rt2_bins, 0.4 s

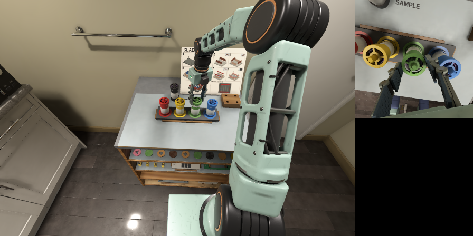R 575 40 150, 0 0 -100, 41 -91 0, 55. Base. Camera -3 136 686, 64 1 -77, 2 -100 0

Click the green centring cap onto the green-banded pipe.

0 127 129 107 128 128 128 172 128 128 128
